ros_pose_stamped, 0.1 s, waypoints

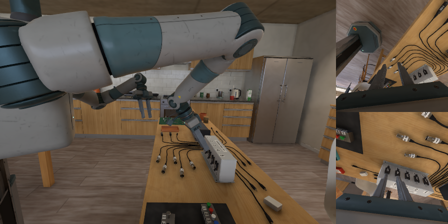R 642 -104 152, 47 -25 -85, 40 92 -5, 32. L 524 287 224, -3 -47 -88, 98 14 -11, 40. Base. Camera 134 -562 453, 53 82 -21, 84 -54 3
right_pose: {position: {x: 0.6419, y: -0.1035, z: 0.1517}, orientation: {x: 0.188, y: 0.942, z: -0.079, w: 0.266}}
right_gripper: {position: 0.0322}
left_pose: {position: {x: 0.5237, y: 0.2867, z: 0.2245}, orientation: {x: 0.623, y: 0.742, z: -0.198, w: 0.145}}
left_gripper: {position: 0.0402}
base: {forward: 0.0000, left: 0.0000, turn_left: 0.000}

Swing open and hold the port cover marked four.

right_pose: {position: {x: 0.6601, y: -0.0873, z: 0.0915}, orientation: {x: 0.230, y: 0.912, z: -0.092, w: 0.326}}
left_pose: {position: {x: 0.5708, y: 0.2332, z: 0.1934}, orientation: {x: 0.668, y: 0.695, z: -0.210, w: 0.161}}
base: {forward: 0.0003, left: 0.0004, turn_left: 0.001}
